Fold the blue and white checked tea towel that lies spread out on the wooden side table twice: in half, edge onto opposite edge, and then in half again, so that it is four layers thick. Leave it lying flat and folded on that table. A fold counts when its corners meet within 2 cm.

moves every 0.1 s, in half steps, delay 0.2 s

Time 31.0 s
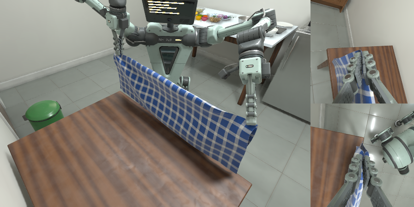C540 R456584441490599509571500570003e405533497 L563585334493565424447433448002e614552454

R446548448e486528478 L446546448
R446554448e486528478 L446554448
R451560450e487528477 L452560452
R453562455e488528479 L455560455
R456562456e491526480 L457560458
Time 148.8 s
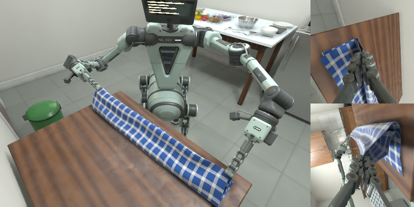C540 R431620423573519435517588544001e401650536 L556618318449570450450428451002e590581434

R499478498522506472500 L498484495495500504500
R499478498522506472500 L498482496495500504500
R499476498522506472500 L498482496495500504500
R502474499523506474500 L498484496495500504500
R502476499525504473500 L498484496497500503500
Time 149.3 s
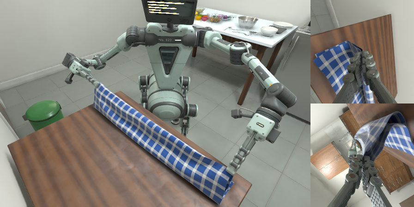C540 R431615422573516434538571559001e398646537 L555614317446566447453425454002e591580434

R502472499524504471500e484476503 L498482496497500503500
R499466498521506473500 L498482495495500504500
R499462498517504479500 L498482495494500507500
R501462497512502483500 L500484496494500507500
R500468496506502489500 L500488496495500504500
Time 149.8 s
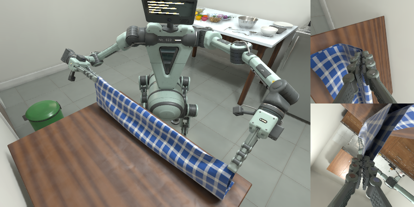C540 R431607422574511433556544570001e394641537 L554609316444562445455422457002e591580434

R498476496501502493500 L498492496495500504500
R499488498
R500496500
hold
hold
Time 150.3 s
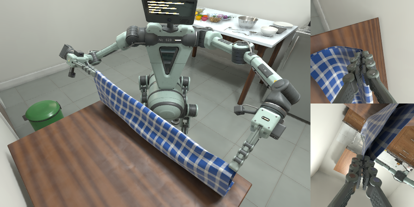C540 R431600421574509433561534571001e392638535 L554606315441557443459418460002e593580435

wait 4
R498496496
R495492494 L502498499
R494490492499500498500
R497490493
R497490493499500498500
R495490494
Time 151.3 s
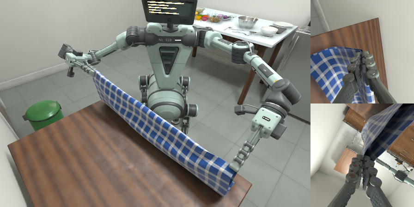C540 R430599420574508433561534571001e391637534 L554606315441557443459418460002e593580435

hold
hold
hold
hold
hold
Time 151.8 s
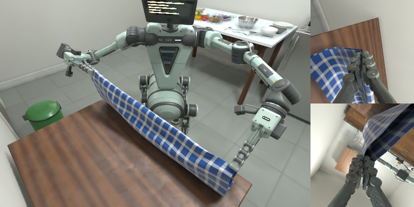C540 R429597419574507433561534571001e390636533 L554606315441557443459418460002e593580435

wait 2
R496500495503500497500
R491500491506500493500
R491502489506502493500
R491502489506502495500
R491502489508502494500
R491500489506500495500
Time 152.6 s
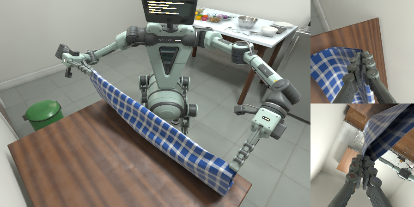C540 R428597417574507433562531572001e390635532 L554606315441557443459418460002e593580435

R495500494505500496500
hold
hold
hold
hold
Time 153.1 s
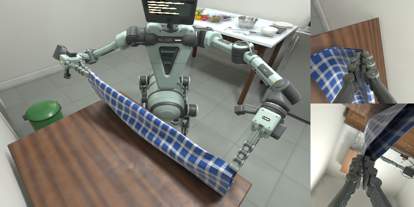C540 R426597415574507433564524573001e388633531 L554606315441557443459418460002e593580435

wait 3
R503490507498500501500 L501484502500496496500
R507478515 L501468506502490490500
R510472522498500501500 L502456510502488486500
R513472525497500503500 L503456512501488484500
R518474529495500504500 L507452515502486481500
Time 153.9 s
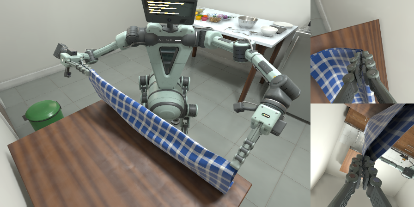C540 R427595416574507433564525573001e388633531 L554603316445560441457420458002e595576436

R523474536495498502500 L508448518504486476500
R527476540495498502500e508508518 L509446520505486473500
R530480541493498503500 L509450520505486473500
R532484542493498503500 L514458522507488473500
R532488542493498503500 L515468524508490470500
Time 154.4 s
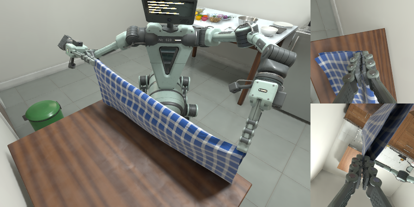C540 R433588425573507432563530572001e390635535 L556590320466571438448431450002e594561440

R531492539493498503500 L518478525510490469500
R528494538494500505500 L521484526513492470500
R527496534495500504500 L520488524514494472500
R527498530495498504500 L519492522513496475500
R522500525495498504500 L516498521513496476500
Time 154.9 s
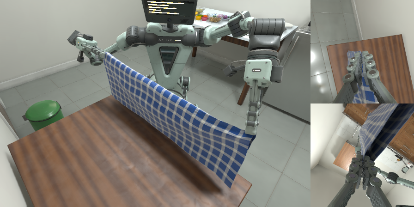C540 R441585436573505432561538569001e395640539 L560581326493581442437452439002e584552442

R520502524495498504500 L517504519514498478500
R515504519 L513508514512498483500
R513504514497500503500 L512510512511498486500
Re504500509 L508506507
hold
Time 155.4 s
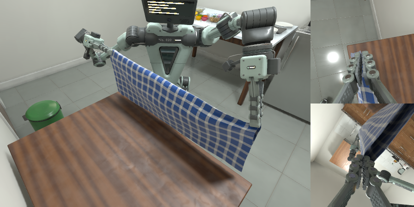C540 R447585443574505433559542568001e398644542 L565581332512587453431473433002e573554440

hold
R498500501
hold
hold
hold
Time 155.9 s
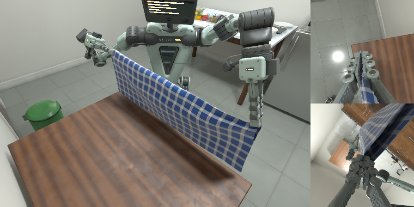C540 R448585444574505433559544568001e399644543 L566582333515588455431477432002e571555440

hold
hold
hold
hold
hold
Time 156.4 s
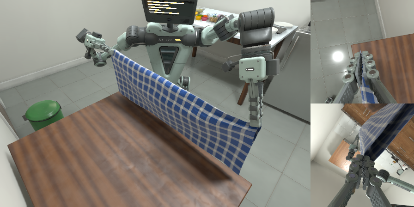C540 R448585444574505433559544568001e399644543 L566582333515588455431477432002e571555440

hold
hold
hold
hold
hold
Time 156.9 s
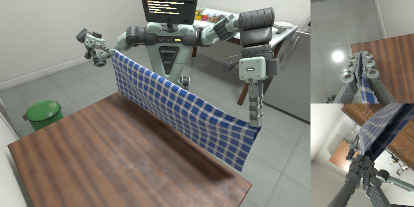C540 R448585444574505433559544568001e399644543 L566582333515588455431477432002e571555440

hold
hold
hold
hold
hold
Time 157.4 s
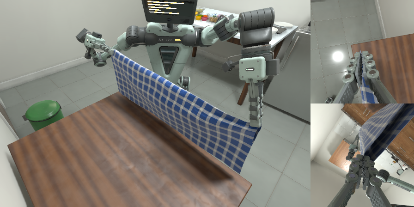C540 R448585444574505433559544568001e399644543 L566582333515588455431477432002e571555440

hold
R494508496501500497500 L497508497498500496500
R490518492503500497500 L493518494
R485520487503500497500 L491520491497500497500
R483516486504500498500 L491518491497498497500
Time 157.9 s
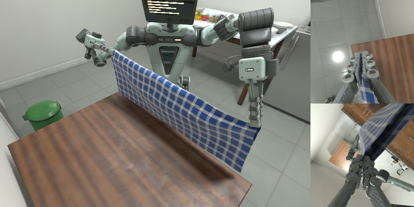C540 R448586444574505433559543568001e399645544 L565582333516588455430478432002e571555440

R479512483 L489514490497498497500
R477510479 L486512489496500500500
R477508478 L485510487
R477506478 L486508484496500502500
R471508476 L480512480495500502500
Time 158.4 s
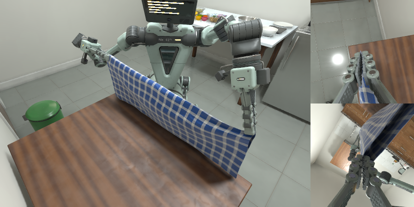C540 R443590439574505433560540569001e399645542 L562587330517586453431477432002e571556439

R471512476 L477514478491500504500
R474516477 L473516475490500507500
R474520477 L472522471490500511500
R471524474501500502500 L470528468487500515500
R470526472502500504500e489490494 L469530466487502519500
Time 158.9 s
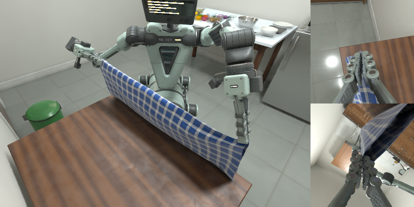C540 R436593432574505433560540569001e397644539 L557590325514584448432470434002e566561437

R472530473502502504500 L470532468488504523500
R470534472500502504500 L471534469489506525500
R472534473498500505500 L477534473490508526500
R477536478499500507500 L480532476493510527500
R480534480497500508500 L485530481494510529500
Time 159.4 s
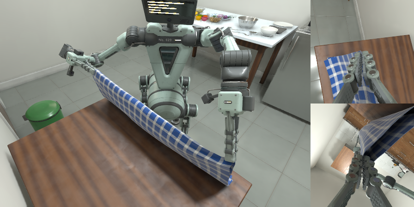C540 R428601425574507433559542569001e395643536 L548599316497579439437451439002e569566435

R482530484497500508500 L486528484495510527500
R490518492 L494516492497508517500
R497508497
L500498500
hold
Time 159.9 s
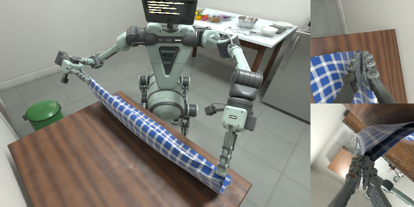C540 R423609420574510433556546569001e395643534 L544607312474573436446435447002e576572434

hold
R500498500 L502500499
hold
hold
hold
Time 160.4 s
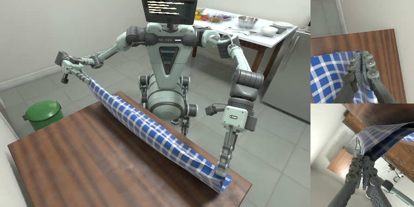C540 R423609420574510433556546569001e395643534 L544607312474573436446434447002e576573434

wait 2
R505480506497500499500 L506480504501496493500
R513462514 L511462510501492484500
R518452520497500497500 L514450516504490480500
R521448521 L516452517504492480500
R524448524497500497500 L518450520504494480500
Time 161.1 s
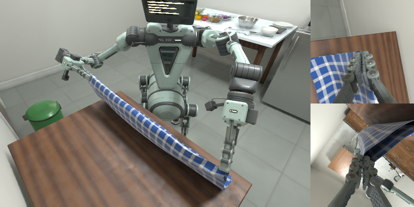C540 R425604422574509433556547568001e395643534 L546601313482575436443439445002e574570434

R532448532496500500500e498494510 L524446524505494482500
R534452535496500500500e499494512 L524448524506494484500e450496505
R534456535496498500500 L523456527506496484500e460492503
R537464538494498501500 L528466529508498483500e507472510
R541472543495498502500 L535472533508498483500e537458509
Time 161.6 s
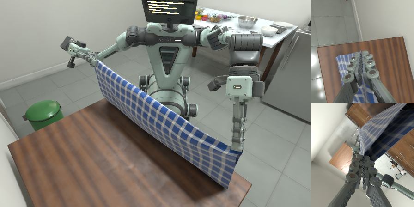C540 R433590430573506432557548566001e394641536 L551587319498580440437452439002e565565436

R541480543495498502500 L536478536510498484500e536464512
R541488541496496502500 L536486536512500483500e526472508
R540492539497494503500 L536490536515500484500e515480509
R536494536495492504500 L538494535515498484500
R533498533495492504500 L535498534516498482500
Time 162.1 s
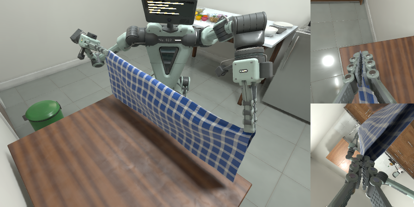C540 R444584441575505433555552565001e396643539 L560581328511585448432468434002e571556439

R531502534494492507500 L532504532518500481500
R528506529494492507500 L528508529518500481500
R524512524496492506500 L527512525517500484500
R517518519 L519518518510500489500
R509522511 L509522511505500496500
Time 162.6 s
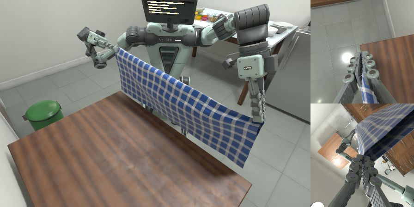C540 R452584449578506438548557566001e399646540 L569581336524588460429488431002e570555440

R505522506 L507520506
R502524504 L503520501
R501524502 L500520500
R500520500 L501516502
R498512501 L503508501
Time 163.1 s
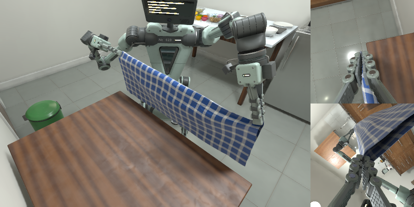C540 R455591452579507439546559567001e405651543 L572586339528589464429494430002e576553441

L500502500
hold
hold
hold
hold
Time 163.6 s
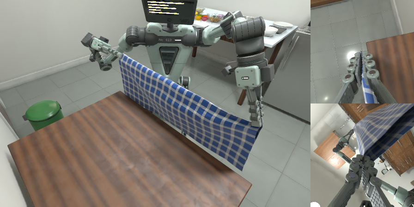C540 R455593452579507439546558567001e407653545 L572588340528589464429494430002e578552441

hold
hold
hold
hold
hold
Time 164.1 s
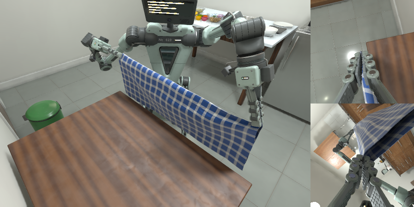C540 R455593452579507439546558567001e407653545 L572588339528589464429494430002e578553441

hold
hold
hold
hold
hold
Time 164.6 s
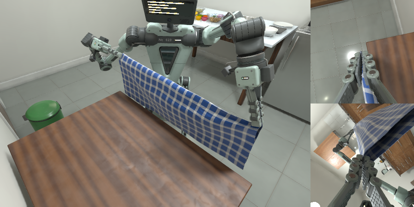C540 R455593452579507439546558567001e407653545 L572588339528589464429494430002e578553441

hold
hold
hold
hold
hold
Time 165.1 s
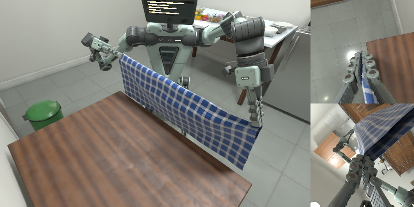C540 R455593452579507439546558567001e407653545 L572588339528589464429494430002e578553441

hold
R490500492500502500500e495494502 L491500489498500501500
R481500482500504500500e490490498 L480500480495500504500
R474500477500504500500e489492494 L473502475492500506500
R474498477498506501500 L477500473490500507500
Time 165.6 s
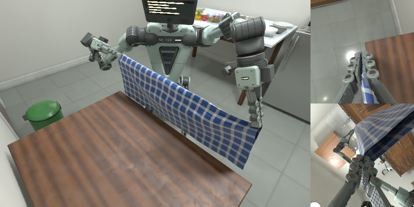C540 R454593451579507439547558566001e407652545 L570588338527589463429493430002e576554441

R474498477498508501500 L477500473491500509500
R474500477500508500500 L475500474490500511500
R474500477500506500500 L476500476488500512500
R474500477500506500500 L476500476487500510500
R475500478 L478500475487500510500
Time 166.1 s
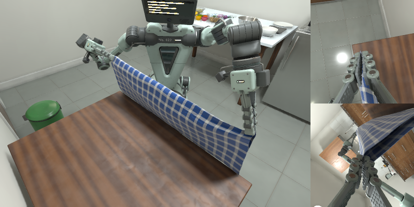C540 R447593444575507434550558564001e404650543 L563588331519588456430481431002e569559438

R475500478 L476502476489500509500
R477500478 L478502477491500509500
R477502478 L478502477491500509500
R477502479 L481504478489500509500
R477504479 L479504479490500511500
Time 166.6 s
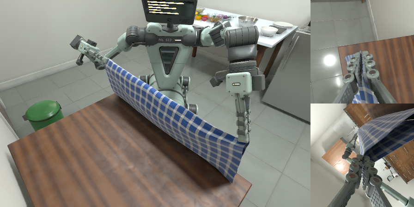C540 R440593437574507433551558563001e401648540 L557589325511584447432468434002e567561437

R475506478 L478506477491502513500
R473510475 L476510476491502513500
R473516475 L478516475491502513500
R471520476e494494496 L478520475491502515500
R471528474 L475526474493504519500e474534490
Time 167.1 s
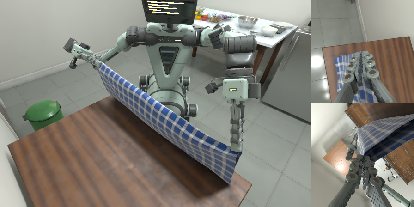C540 R434595431574507433551558563001e398646536 L551591319501580440436455438002e566564436

R472534473 L478532475493506519500e475538489
R475538474 L478536477493508519500e501530488
R479538479 L485540481496508520500e521522488
R481538482 L488540483496508520500e536520488
R485536487 L492536486497508517500e536518492
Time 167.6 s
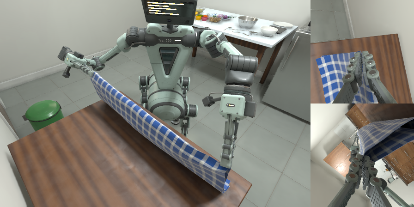C540 R426604424574507433552558563001e397647534 L545600313485576436442441444002e564572434

R492522493 L495522494499504512500e524510496
hold
L501500502500500500500
R500500500
hold
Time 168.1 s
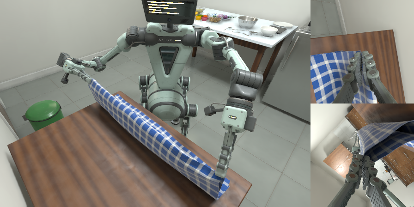C540 R424610421574507433552558563001e399648533 L543606311474573436446434447002e571575433

hold
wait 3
R508478507509502491500 L508480507500498491500
R518458516520502482500 L516460515503494483500
R523452522523502478500 L521450521504492480500
R523456522524502476500 L518458520504492480500
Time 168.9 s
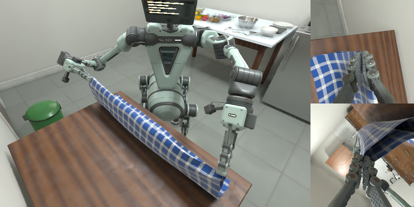C540 R425607422573507432555552565001e398647534 L544603312479574436444437446002e572573433

R524458524524502476500 L523462521505492482500
R525460526525502478500 L521462521505494482500
R526462528524502476500 L521462521503494483500
R529464531524502476500 L521464521503494483500
R530466532524502476500 L523468522506496484500
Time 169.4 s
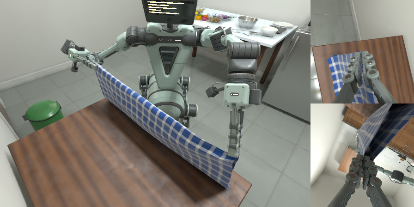C540 R431596428573507432564526572001e395641538 L549593317494579439438449440002e568566436

R531472534525500478500 L522472525508496483500
R534478535525500478500 L526478528507496481500
R536480536524502476500 L531482530509498481500
R534486537521502479500e508494532 L534486531510498482500
R529494531519500483500 L528492527510498484500
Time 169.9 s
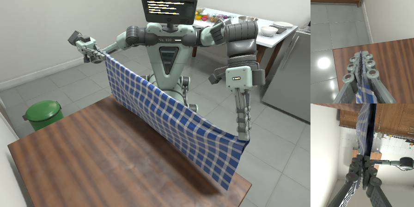C540 R440588437574508433568494573001e394638543 L555584324510582443434462435002e568559438

R517496519510500489500 L518496516
L506500504503500497500
hold
hold
hold
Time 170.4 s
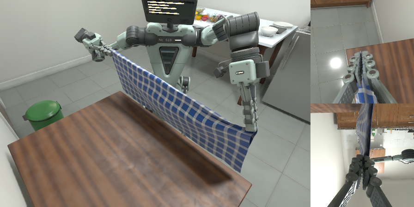C540 R446585443574507433567476570001e396637548 L561582329519584449431474432002e570556439

hold
hold
hold
hold
hold
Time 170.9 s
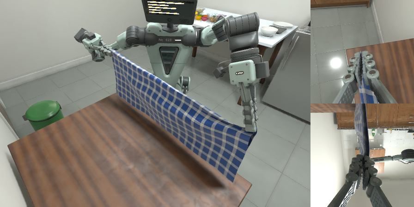C540 R446585443574507433567476571001e396637548 L561582329519584449431474432002e569556439

hold
hold
hold
hold
hold
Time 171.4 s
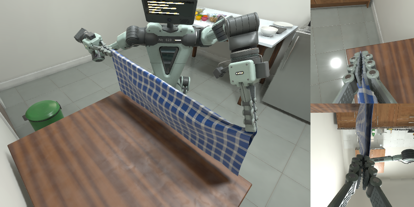C540 R446585443574507433567476571001e396637548 L561582329519584449431474432002e569556439

hold
hold
hold
hold
hold
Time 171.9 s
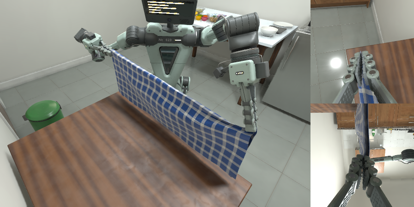C540 R446585443574507433567476571001e396637548 L561582329519584449431474432002e569556439

hold
hold
hold
hold
hold
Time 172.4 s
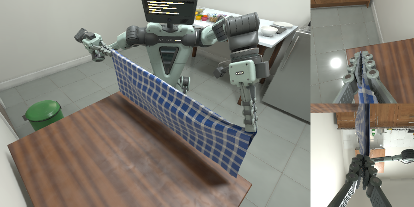C540 R446585443574507433567476571001e396637548 L561582329519584449431474432002e569556439

hold
hold
hold
hold
hold
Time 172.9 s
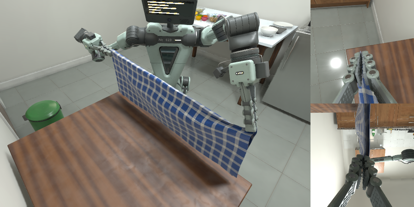C540 R446585443574507433567476571001e396637548 L561582329519584449431474432002e569556439

hold
hold
hold
hold
hold
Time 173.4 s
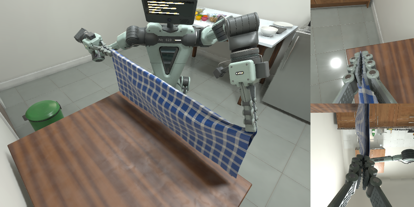C540 R446585443574507433567476571001e396637548 L561582329519584449431474432002e569556439

hold
hold
hold
hold
hold
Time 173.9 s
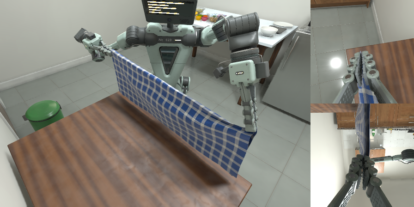C540 R446585443574507433567476571001e396637548 L561582329519584449431474432002e569556439

hold
R494508496491498509500 L492504493496500502500
R488518488480498520500 L484512485494500505500
R480524480477498522500 L479520479493500508500
R474524477477498522500 L475522474491500509500
R468526473480498518500 L471524469489500509500
R466528469485500516500 L468528468489500509500
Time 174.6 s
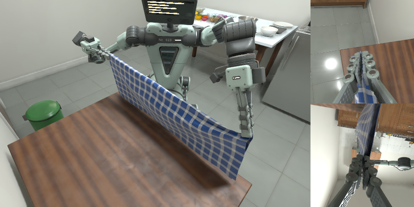C540 R444589441574507433567493573001e397640546 L558584326516582446432469433002e569557439

R465532467492500510500 L470532468490500511500
R468536468495500504500 L470536468491502513500
R469540470497500503500 L471540469492504517500
R470542472497502503500 L472540471491504519500
R473538475495500504500 L477538473491504519500
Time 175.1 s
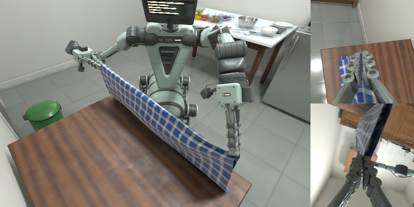C540 R435597432574507433566510574001e397643542 L550593318507579438436456437002e565565436

R475536478495500504500 L478534477492506521500
R477532479496500506500e498500495 L480532480494508520500
R481526482494500507500 L485526482495506518500
R489516490 L491516489496504511500
hold
